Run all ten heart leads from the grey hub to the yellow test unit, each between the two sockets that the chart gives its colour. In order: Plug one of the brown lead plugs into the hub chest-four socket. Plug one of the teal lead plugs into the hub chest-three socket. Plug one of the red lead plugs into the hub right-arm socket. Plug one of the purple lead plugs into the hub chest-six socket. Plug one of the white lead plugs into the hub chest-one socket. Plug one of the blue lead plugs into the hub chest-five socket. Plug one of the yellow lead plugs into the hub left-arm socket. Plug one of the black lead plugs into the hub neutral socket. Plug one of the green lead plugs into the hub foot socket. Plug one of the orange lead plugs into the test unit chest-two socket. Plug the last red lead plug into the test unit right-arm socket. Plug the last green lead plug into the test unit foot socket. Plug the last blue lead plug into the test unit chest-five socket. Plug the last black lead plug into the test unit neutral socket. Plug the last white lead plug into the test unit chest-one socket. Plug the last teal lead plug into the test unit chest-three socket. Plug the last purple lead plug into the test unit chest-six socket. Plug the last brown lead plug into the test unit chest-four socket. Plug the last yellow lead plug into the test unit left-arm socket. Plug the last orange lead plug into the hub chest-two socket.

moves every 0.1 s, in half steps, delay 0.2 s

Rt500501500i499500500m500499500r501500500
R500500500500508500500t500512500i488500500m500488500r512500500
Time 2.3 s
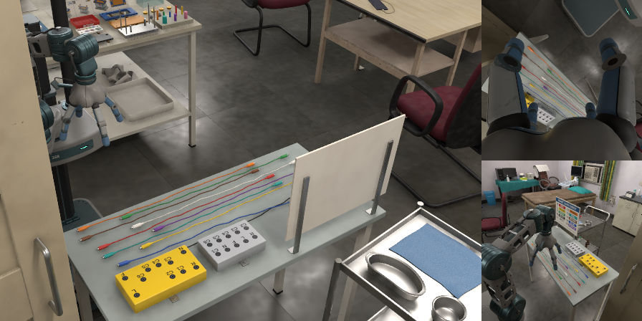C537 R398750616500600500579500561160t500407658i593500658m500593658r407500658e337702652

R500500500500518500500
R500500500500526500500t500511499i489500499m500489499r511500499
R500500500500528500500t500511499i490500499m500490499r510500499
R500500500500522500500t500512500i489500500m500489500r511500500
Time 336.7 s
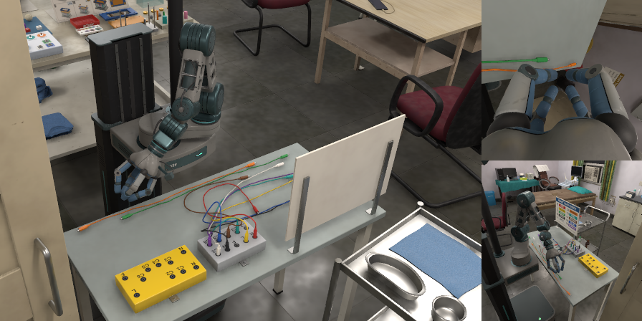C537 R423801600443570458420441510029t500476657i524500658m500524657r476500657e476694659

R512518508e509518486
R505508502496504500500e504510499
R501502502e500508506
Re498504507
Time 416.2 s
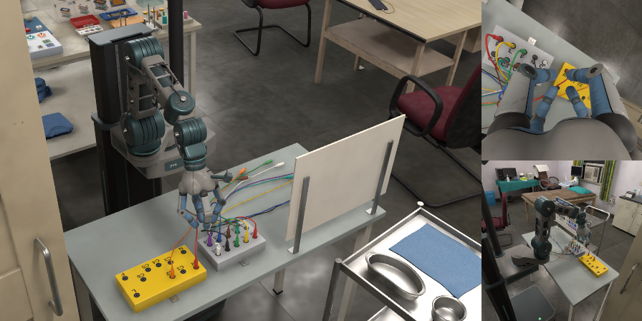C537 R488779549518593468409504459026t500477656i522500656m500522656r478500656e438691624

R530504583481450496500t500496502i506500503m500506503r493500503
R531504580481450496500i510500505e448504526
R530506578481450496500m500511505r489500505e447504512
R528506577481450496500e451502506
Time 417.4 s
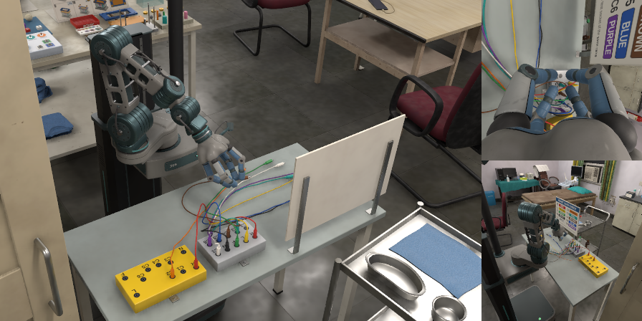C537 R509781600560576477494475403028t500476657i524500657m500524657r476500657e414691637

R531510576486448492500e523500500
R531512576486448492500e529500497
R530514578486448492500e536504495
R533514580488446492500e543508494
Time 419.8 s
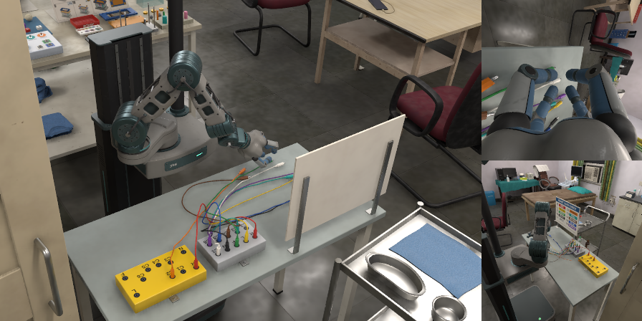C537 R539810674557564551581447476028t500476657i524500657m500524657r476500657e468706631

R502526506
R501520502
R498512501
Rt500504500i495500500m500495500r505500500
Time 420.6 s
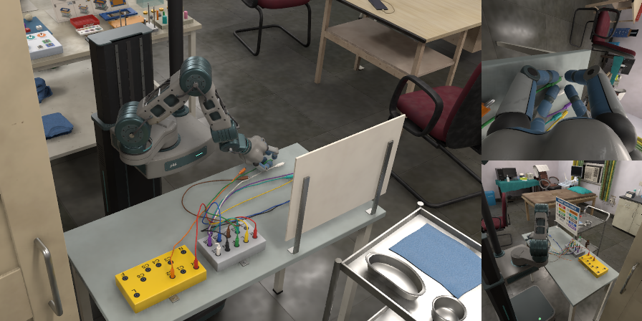C537 R541818677558564550581446475020t500481657i520500657m500520657r481500657e476712634

R500508500i497500498
Rr502500498
hold
hold
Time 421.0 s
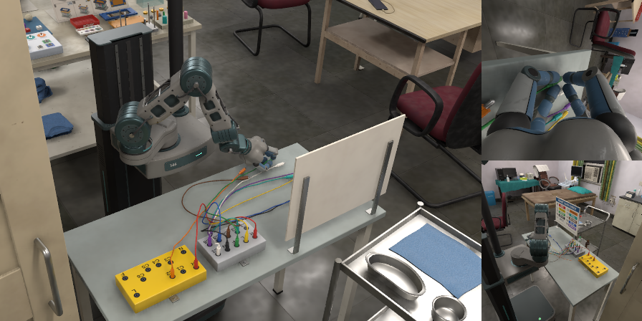C537 R541818678558564550580446475014t500482656i516500656m500515656r483500656e477713634

hold
R499502498
R499498498
R499490498
R498480501
R500470500
R500466500
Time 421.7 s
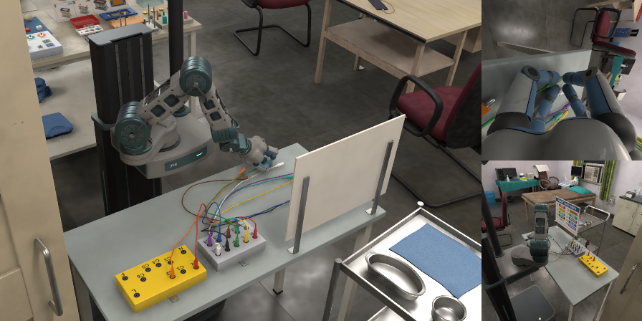C537 R541818677558564550581446476015t500481656i516500656m500515656r482500656e476712634

R500476500
hold
hold
hold
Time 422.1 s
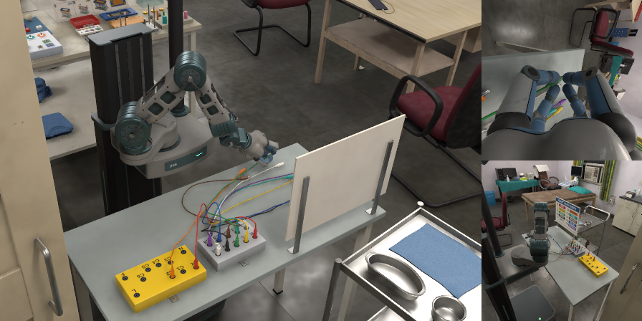C537 R540812677558564550581446476015t500481656i516500656m500515656r482500656e472708634

R497484480498510501500
R491470461494520502500
R485466446495532508500
R483476440495544515500t500502499i499500499m500499499r504500498
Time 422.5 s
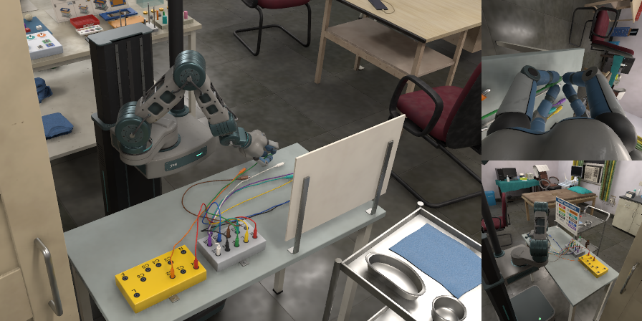C537 R540811676559565548580446474015t500481656i516500656m500515656r482500656e470707634

R485482439498552516500t500503499i497500499m500497499r505500498
R486484441498556516500t500504499r506500498
R487488443499556513500t500504498i496500498m500496498r507500497
R487490445500556511500t500505498i496500498m500496498r508500496e469488519
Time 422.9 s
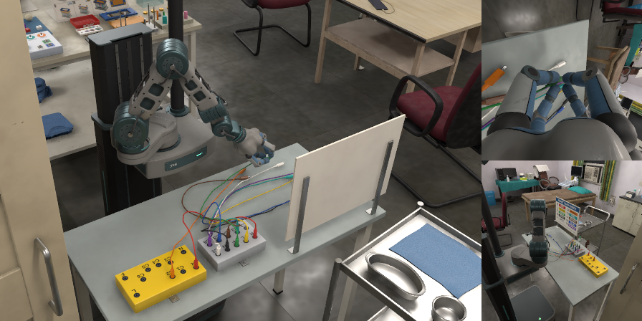C537 R537805664564571529574452453014t500481656i515500655m500514655r482500656e457699636

R488490447500556511500r508500496e480490516
R491490448499558509500r508500496e491494516
R489492450498558507500e504496516
R489494450500558504500e514498514
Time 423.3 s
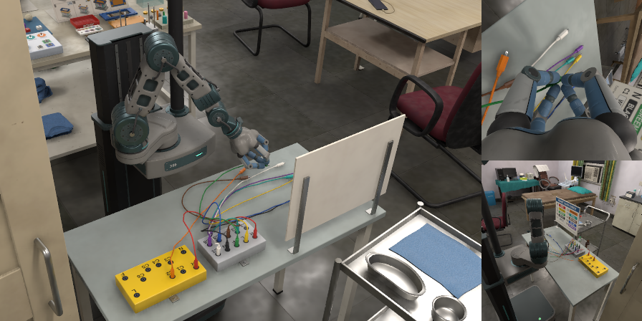C537 R534803651564577503554458427010t500482656i512500654m500511654r483500656e450696640

R489496450499556503500e522500513
R490496452496556501500e531504514
R490496452496558500500e536506516
R489496450497558497500e541506516
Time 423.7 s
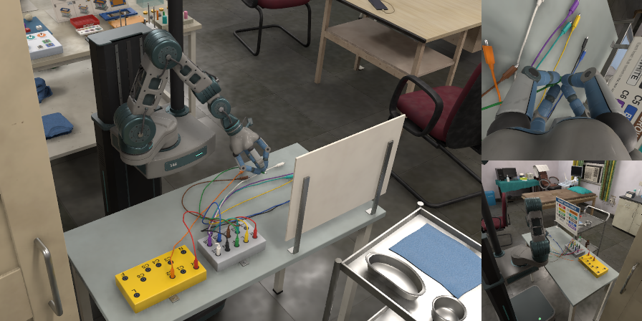C537 R532802640557579479522460411010t500482656i512500654m500511654r483500656e451695642

R489498449496558495500e547506516
R491498448493556494500e548512520
R493498447492556495500e551514521
R487500445491556493500e557514519
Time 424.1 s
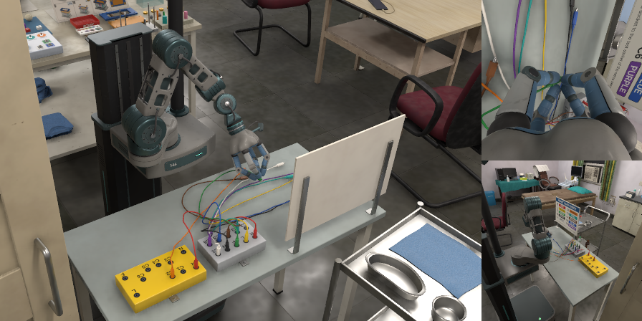C537 R529801629545578456485458410010t500482656i512500654m500511654r483500656e459696645

R488500442490554491500e560516517
R490500440488554490500
R488500436485554489500
R485504427486550491500
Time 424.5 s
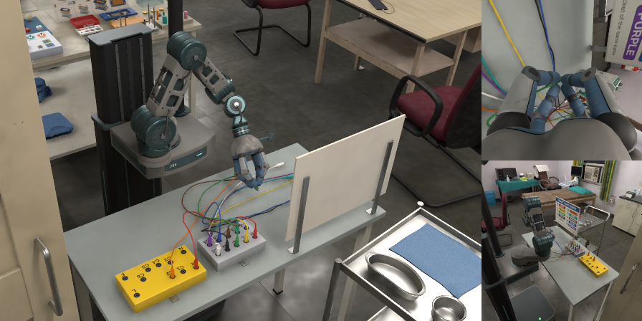C537 R526801617528573437450455426010t500482656i512500654m500511654r483500656e470699648

R479508407488538502500m500499499r507500497
R475514390492524512500t500503499i499500500m500499500r506500498
R476524409497512514500i501500500m500501500r505500498
R484532442499506509500i499500500m500499500r506500497
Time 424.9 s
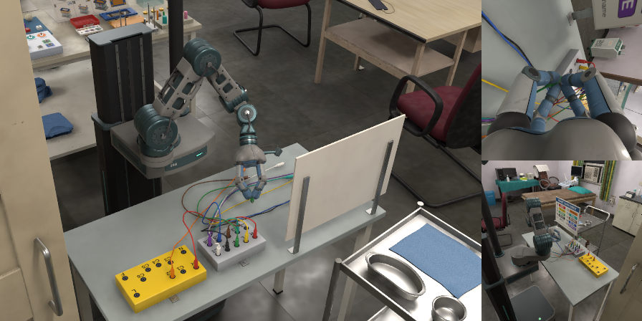C537 R522801601506565424426452453010t500482656i512500654m500511654r483500656e481704648

R492528473500502504500t500504498i498500499m500498499r507500496
R497520493t500505498i497500499m500497499r508500496
Rt500504498i499500499m500499499r506500497
R501502502t500502499i502500501m500502501r503500499
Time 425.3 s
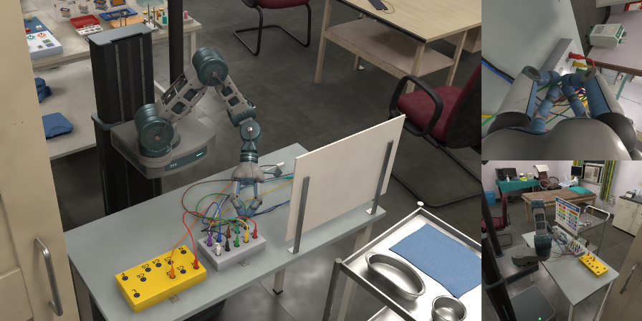C537 R518807587496564423427446459011t500482657i512500654m500512654r483500656e487709643

Rt500501499i503500501m500503501r502500499
hold
hold
Rt500501500i502500501m500502501r502500499
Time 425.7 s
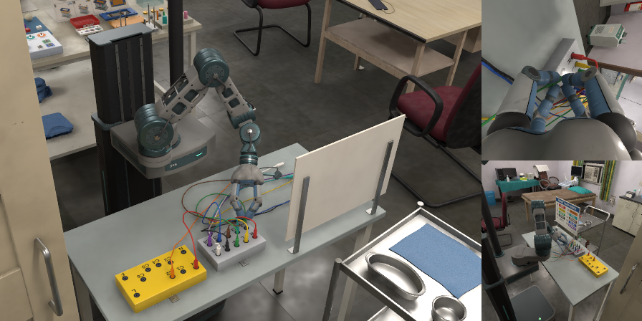C537 R518808587496564423427446458012t500481657i513500655m500513655r483500656e487709643

Rt500499500i504500501m500504501r499500500
Rt500497501i507500502m500507502r496500501
Rt500497501i507500502m500507502r495500501
Rt500497501r496500501
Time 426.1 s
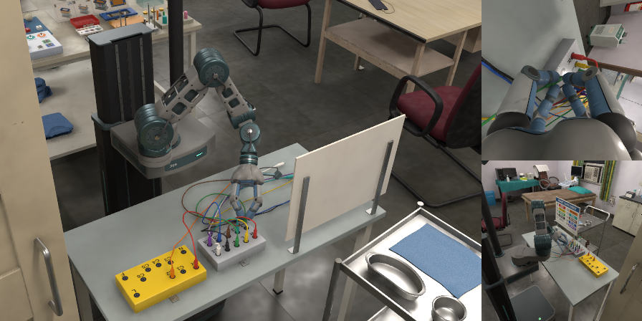C537 R518808587497564423427446458016t500481657i516500655m500515655r482500657e487709643

Rm500503501
R500504500t500499500r499500500
R499512503
R500516506t500506500i495500500m500495500r505500500
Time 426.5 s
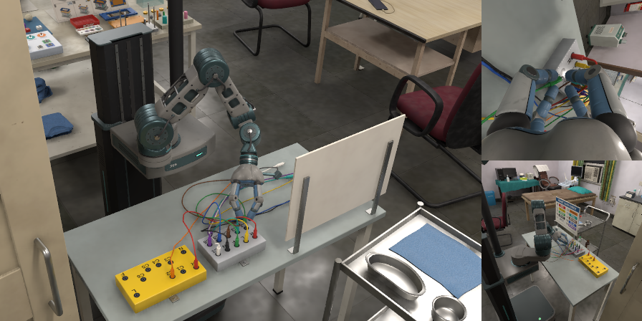C537 R518808587497564423427446458026t500477658i522500657m500522657r478500658e487709643

R501514508t500505500m500495500
R500510506t500506500i495500500m500495500r505500500
Ri495500500m500495500r501500500
Rt500500499i495500500m500495500
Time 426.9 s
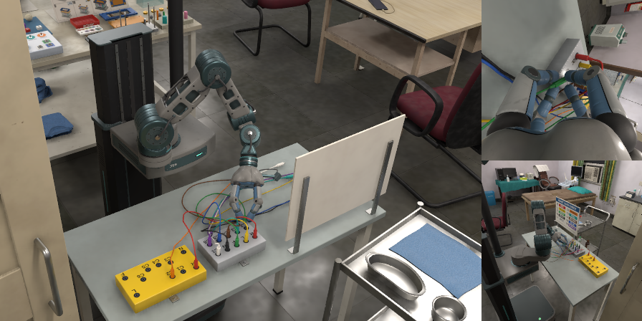C537 R518810588497564423427446458019t500481658i519500657m500519657r480500658e489711644

R501500502t500499500i495500500m500495500
R500498504i495500500m500495500
R500498506t500503499i497500498m500497498r505500498
R500494506t500506497i492500495m500492495r510500496
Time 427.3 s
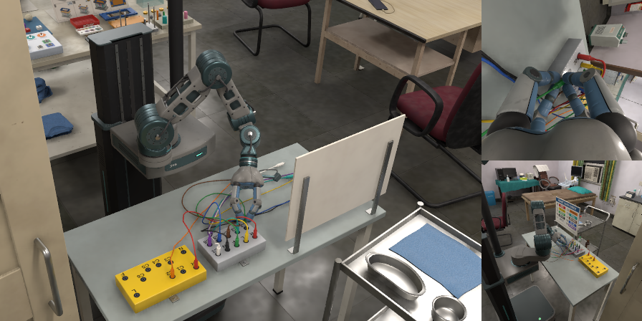C537 R518811588497564423427446458013t500482657i514500658m500515658r481500658e489711644

R500486506t500509495i488500492m500488492r514500493
R500474506t500507497i490500495m500490495r511500495
R500462506i494500497m500494497
R500466504
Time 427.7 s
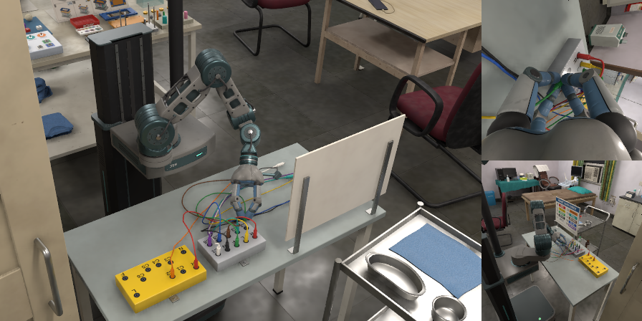C537 R518810590497564423427446458008t500484656i511500656m500511656r484500657e488710645

R499482503
Ri493500496
R500500500m500493496
hold
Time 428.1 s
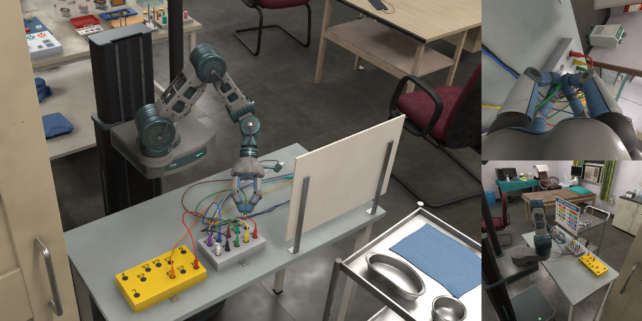C537 R518804591497564424427446458007t500484657i511500656m500511656r484500657e484706644

R498496501501500502500t500507496i490500494m500490494r512500493
R483472500506500504500t500513493i483500489m500482489r520500488
R463446499514500508500t500515491i479500486m500479486r524500485
R428432496523500515500t500516491i477500485m500477485r526500484
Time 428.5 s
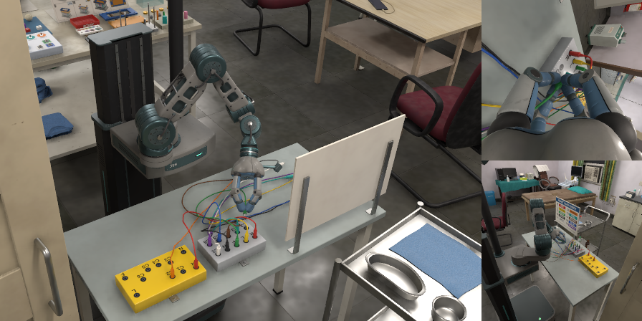C537 R518803591496565424428446458007t500485656i510500655m500511656r484500657e484706644

R399434488530502523500t500518489i475500482m500474482r528500481
R382444473538502526500t500520488i472500479m500471479r531500478
R376456458542500527500i470500478m500470478r533500477
R376468445545498523500
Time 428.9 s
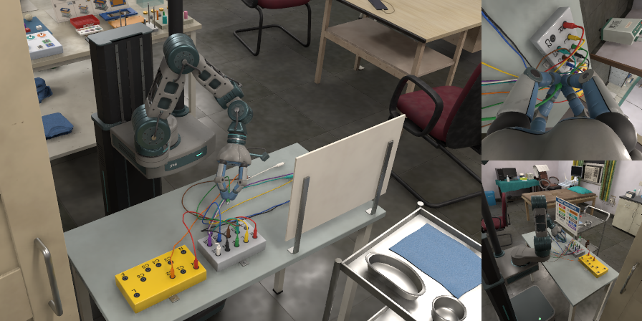C537 R501790590488576436434446448005t500486656i510500655m500510655r485500656e465695636

R379474435548498518500m500470477r532500477
R385482424549496509500
R390490416546494504500
R398498407544492496500
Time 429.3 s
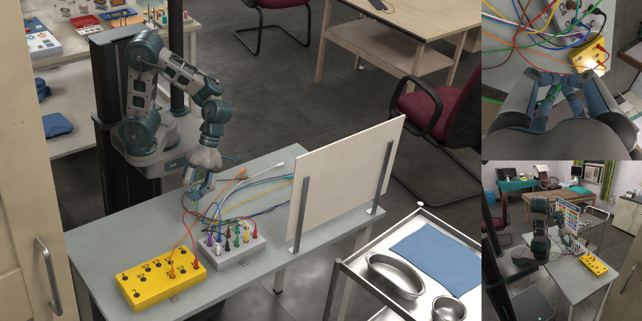C537 R476784579477590464442458431005t500486656i509500655m500510655r485500656e439691629

R404504400541492490500
R407512392537492486500
R412518388532492483500t500518490i473500480m500473480r529500480e483536401
R422526386527492481500t500519489i472500479m500471478r531500479
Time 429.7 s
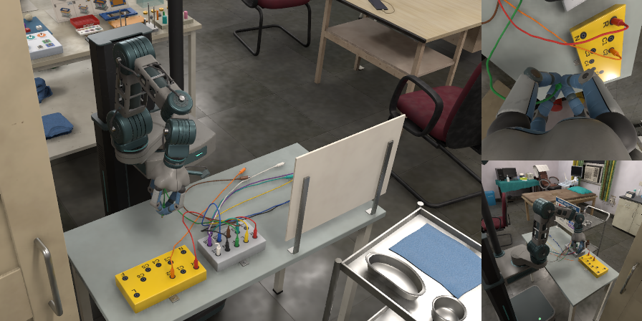C537 R455784560482598493445484418005t500486656i509500655m500510655r485500656e432692623

R428536386523492482500t500520488i470500477m500470477r532500478
R441550386515494488500
R454562391504498494500
R474562422499500496500
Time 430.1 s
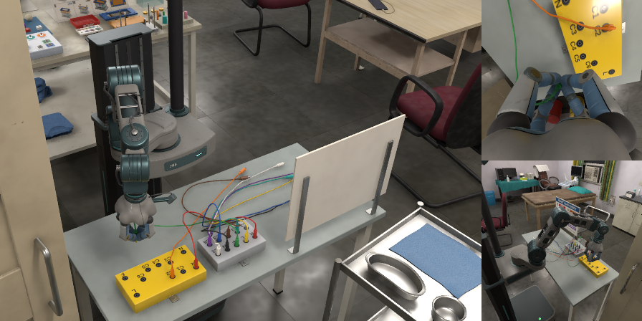C537 R439790537494599513450508414005t500486656i509500655m500510655r485500656e429702600

R492552452
R504532477
R507514491
Rt500517490i473500480m500472479r529500481
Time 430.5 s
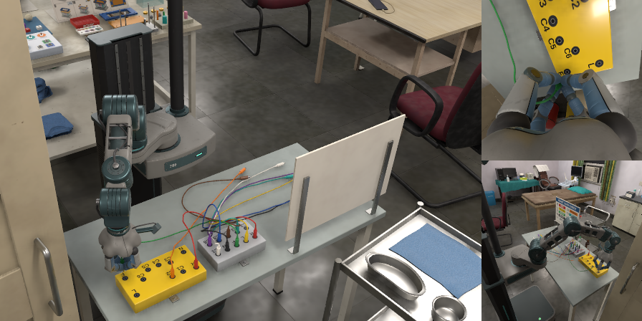C537 R433802523497599514450511414005t500486656i509500655m500510655r485500656e428715583

Rt500513493i479500485m500478485r522500486
Rr522500487
hold
R500500500
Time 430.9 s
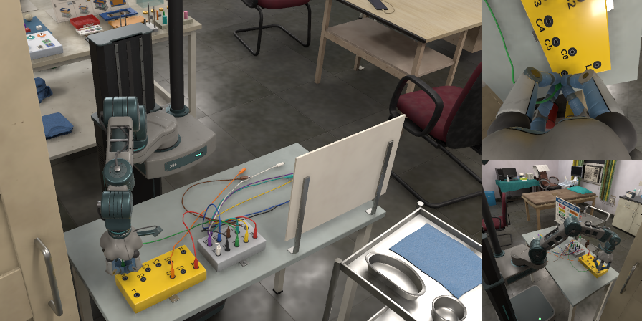C537 R434803522497599513450510414005t500485656i510500655m500510655r485500656e429716582

Rt500513494i480500487
hold
R500506500t500515492i476500484m500474482r526500484
R499516498t500516491i475500483m500475483r527500483
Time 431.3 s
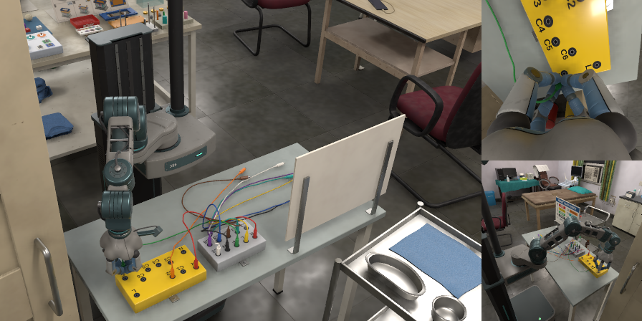C537 R434803522497599513450510414006t500485656i510500655m500510655r485500656e429716582

R499522498
R500520500m500475482
R501514497
R503512492
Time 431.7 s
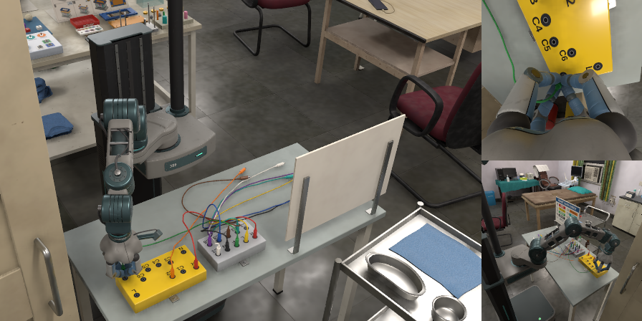C537 R433806522497599513450510414005t500485656i510500655m500510655r485500656e429717581

R505514492t500518489i472500479m500471478r530500479
R504518494t500521487i469500475m500468475r534500475
R502522495t500523485i466500472m500465471r537500472
R501528497i465500471
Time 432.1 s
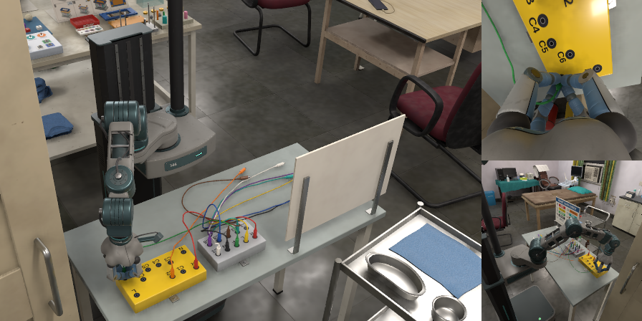C537 R434807521497599514450510414005t500486656i509500655m500510655r485500656e429718580

R501526497
Rt500525484i466500472r537500471
hold
hold
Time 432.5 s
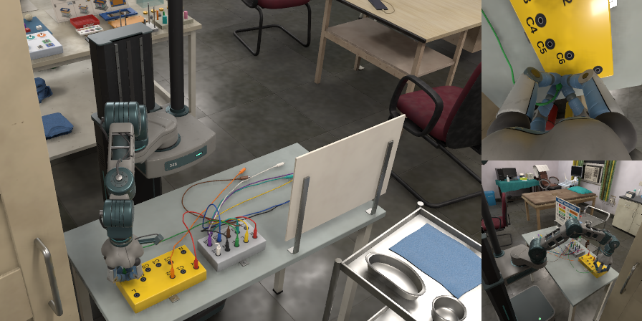C537 R434809521496599513450510414004t500486655i509500655m500509655r485500656e429719579

R499510498t500513493i481500488m500481488r521500488
R500502500t500499500i499500500m500499500r500500501
R500498500t500498500i502500500m500502500r498500500
R500494500t500500499i500500499m500500499r500500499
R500484500498500501500t500499500i501500499m500501499r499500499
R500470500494500500500t500497500i503500499m500503499r497500499e492484518
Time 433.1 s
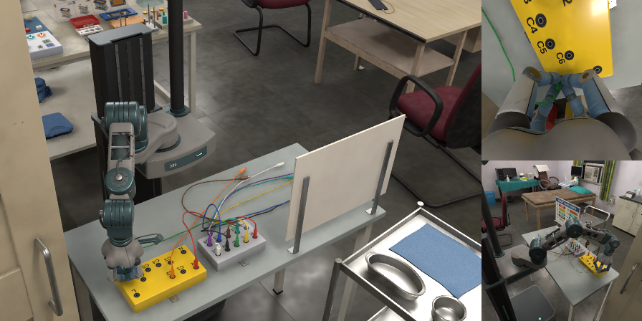C537 R434809521496599513450510414009t500484656i511500656m500511656r483500657e430718580

R501456502485500499500t500485501i516500501m500516501r486500500
R500448504476500499500t500487501i516500502m500516502r486500500
R500438504467498498500i514500502m500513502r491500501
R500432504463498497500t500498501m500507501
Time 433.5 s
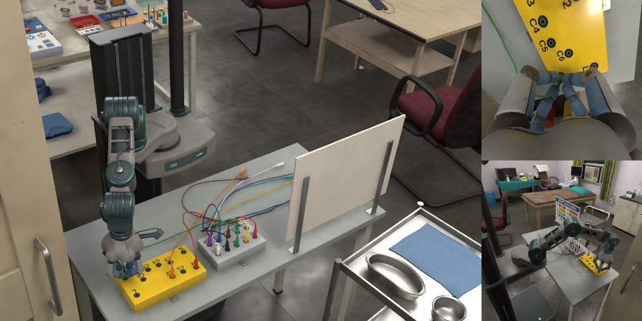C537 R434803521496600508450505413019t500478656i516500655m500516655r478500656e428715584

R500428504460500496500
R505432509464500497500t500505500i495500500m500494500r505500500
R530452527475494497500t500512500i489500500m500488500r511500500
R560474550488488496500t500512500i489500500r511500500
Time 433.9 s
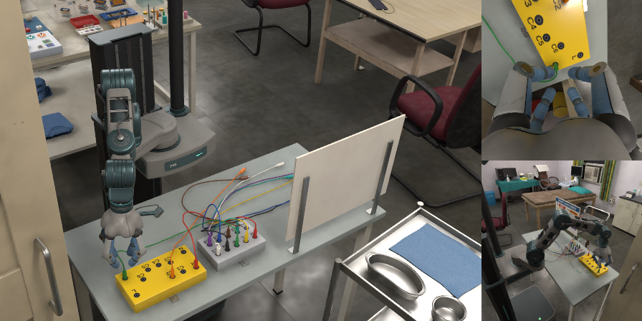C537 R434789521498598482451483415041t500470657i529500657m500530657r469500657e424702600

R587490571492484495500t500505500i494500500m500495500r511500500
R601496583491480493500t500504500i496500500m500496500r505500500
R607500589492478490500t500501500i499500500m500499500r501500500
R607502589492476490500t500506497i492500496m500491496r506500496
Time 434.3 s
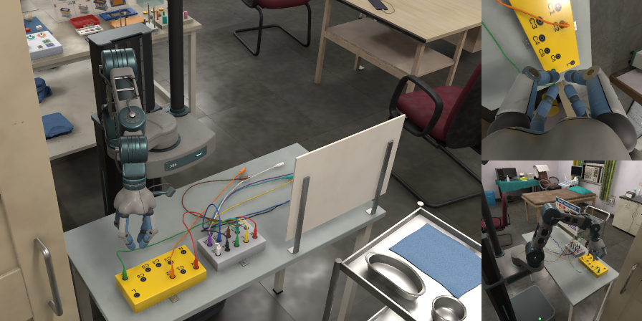C537 R445782530502595469456473414019t500481657i519500657m500519657r480500657e424695615

R607504588494474490500t500502500i498500500m500498500r502500500e493492543
R607504589494474490500t500505498i493500497m500493497r508500497e493496533
R605506588496472489500t500508496i488500494m500487493r514500493
R608506587497472486500t500498501i503500501m500502501r497500501
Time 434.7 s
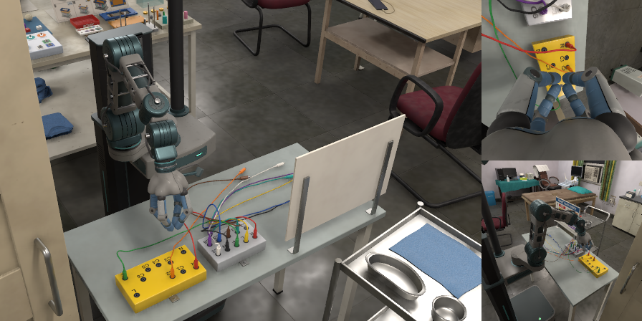C537 R468783548514592463469469410009t500485656i514500655m500514656r485500656e424692627

R608508587501470487500i505500503m500505503r495500503
R607510588504470488500
R606510586504470488500i502500502
R608510585506470489500
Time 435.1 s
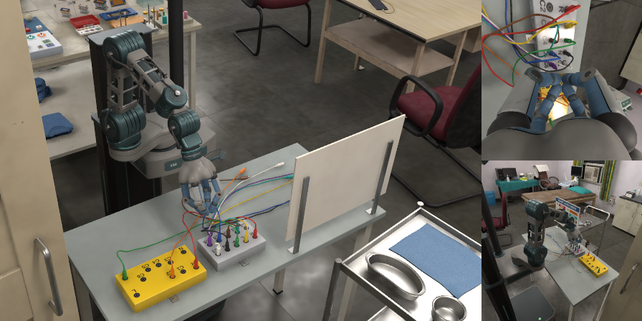C537 R491784567529589466485469406009t500485657i514500656m500514656r486500656e425691631

R606512586510470492500
R608512585510470494500
R608514585513470495500
R608516585514470497500
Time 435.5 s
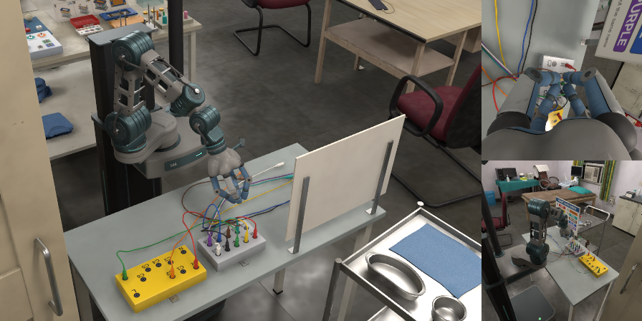C537 R514786585542588477503473404013t500484657i516500658m500516658r484500658e433691628

R607518583515470499500
R608520585513470501500
R608522585514472503500e596532487
R608524585514474503500e603536490
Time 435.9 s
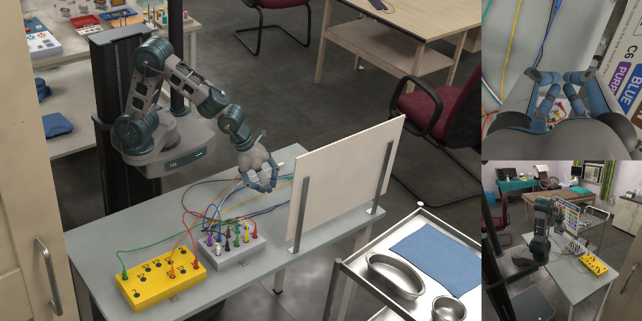C537 R537789603546588495524482405013t500484657i516500658m500516658r484500658e449693624

R604528582513476506500
R606532581511476506500
R604544582510480505500
R596552577510484503500
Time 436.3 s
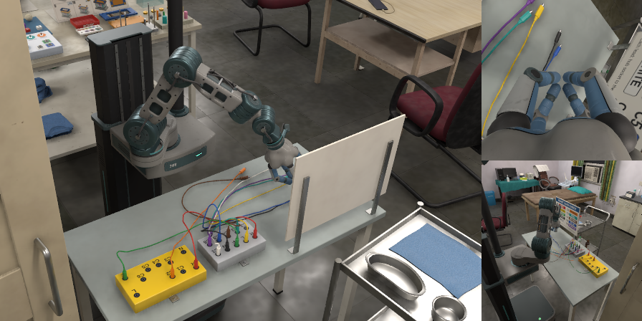C537 R560794621542590512542492410013t500484657i516500658m500516658r484500658e471700622

R570556554507490502500
R542554531
R515532511502500499500
R503512503
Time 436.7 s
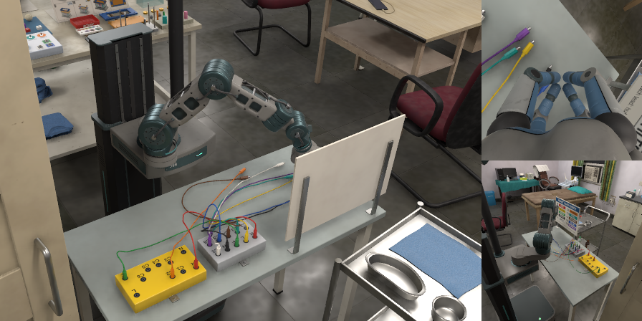C537 R579805636536590523553500415013t500484657i516500658m500516658r484500658e494709624

hold
hold
hold
hold
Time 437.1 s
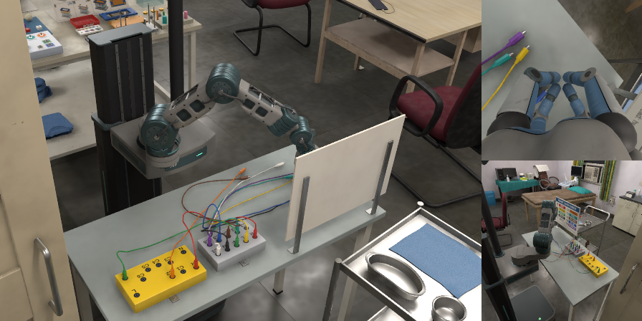C537 R581809638537590524553501415013t500484657i516500658m500516658r484500658e497712624

R499526498
R499550498
R500552500
R499534503
R492516512e500510504
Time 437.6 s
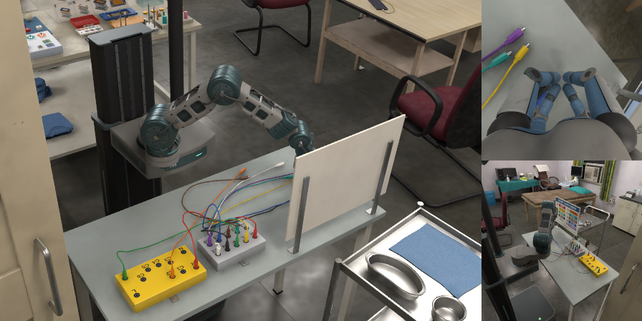C537 R581814638536590524553501415013t500484657i516500658m500516658r484500658e499714624

R486506520
R482502526
R484500525t500494500i506500500m500506500r492500501
R491488514t500492500i508500500m500508500r488500501
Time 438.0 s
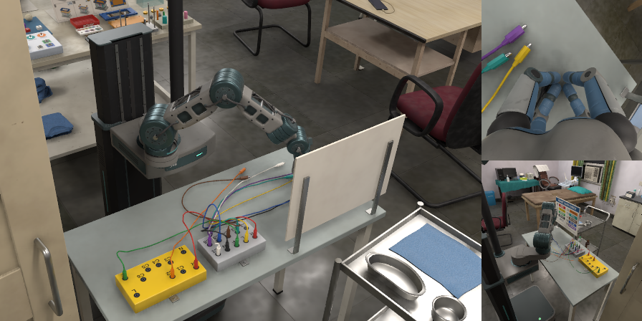C537 R580819640537590524553501415013t500484657i516500658m500516658r486500657e500716625

R497472499r486500501
R501456480r492500500
R500448468r499500500
R499462475r502500500
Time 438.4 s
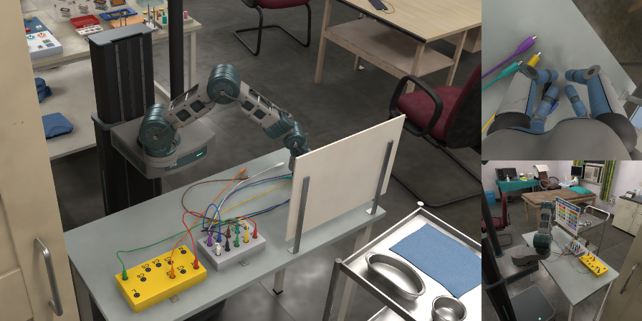C537 R578816643537590524553500415026t500477657i523500658m500522658r476500658e497713626

Rr503500500
hold
hold
hold
